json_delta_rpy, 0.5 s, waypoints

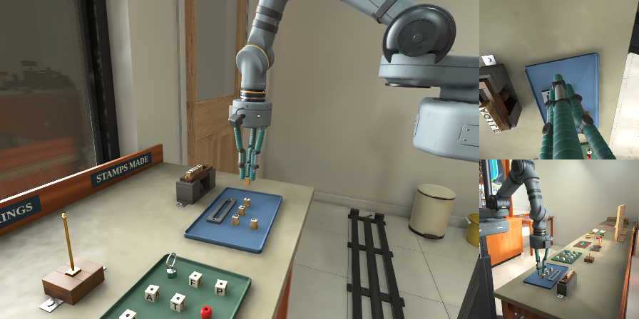R 519 100 74, 1 0 -100, -69 -73 -1, 16. Base. Camera 166 732 342, 49 -82 -30, -85 -53 4

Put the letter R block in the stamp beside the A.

{"arm": {"position": {"x": 115.9, "y": 17.8, "z": 47.7}, "rotation": {"roll": 1.2, "pitch": -4.8, "yaw": -4.6}, "grip": 0.07}, "base": {"forward": 0.0, "left": -0.2, "turn_left": 0.0}}
